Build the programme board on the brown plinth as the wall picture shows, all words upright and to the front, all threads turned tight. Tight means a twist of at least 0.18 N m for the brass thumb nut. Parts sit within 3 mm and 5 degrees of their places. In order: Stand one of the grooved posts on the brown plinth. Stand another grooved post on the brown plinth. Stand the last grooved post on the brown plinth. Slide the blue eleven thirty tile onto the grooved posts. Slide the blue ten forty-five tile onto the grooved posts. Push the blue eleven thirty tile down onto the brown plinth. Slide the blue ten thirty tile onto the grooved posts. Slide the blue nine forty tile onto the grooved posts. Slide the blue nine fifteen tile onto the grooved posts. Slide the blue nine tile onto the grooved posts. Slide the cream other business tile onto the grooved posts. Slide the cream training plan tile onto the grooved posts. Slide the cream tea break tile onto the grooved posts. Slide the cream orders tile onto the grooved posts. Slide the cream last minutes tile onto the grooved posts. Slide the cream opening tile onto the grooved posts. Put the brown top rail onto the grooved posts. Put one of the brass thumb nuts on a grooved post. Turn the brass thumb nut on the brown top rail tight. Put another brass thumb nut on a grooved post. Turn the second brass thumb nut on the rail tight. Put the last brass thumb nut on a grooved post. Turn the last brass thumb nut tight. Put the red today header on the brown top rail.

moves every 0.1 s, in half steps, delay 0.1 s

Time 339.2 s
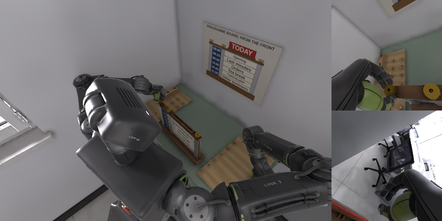C547 R569703315472592474552492415013t515533624i524561625m506560625r490540566l479539560e579620287 L469676425500600499441499419019t516469624i524435625m506436625r490460561l479460555e378629416

L498502500500592500500t499489497i499507498m500506498r500500497l500500498
L500500500500586500500l500500498
L500500500498584498500
L498500500498584498500r500499498l500499498
L498500500500586498500
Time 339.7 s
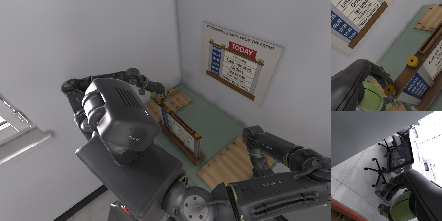C547 R569703316472592474552492415013t515533624i524561625m506560625r490540566l479539560e579620287 L469676426500600499401500487018t516469624i524436625m506436625r490459558l479459553e371630412

L500500500500590500500e533500525
L500500500498594500500t499489497r499499499l500499499
L500500500498596500500
L500500500500592500500
L500500500500576500500t499494498i499503499m500503499
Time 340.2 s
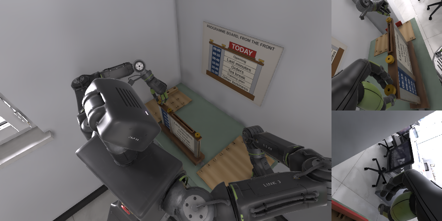C547 R569703316472592474552492415013t515533624i524561625m506560625r490540566l479539560e579620287 L469676426500600500425500566018t516469624i524436625m506436625r490458557l478458551e384631419

L500500498498546500500t500499500i500501500m500501500
L498498498500504502500t500502500i500498500m500498500r501500500e506492503
L498492498500454502500t500503500i500497500m500496500
L498488498500416500500m500497500
L496490496500402500500
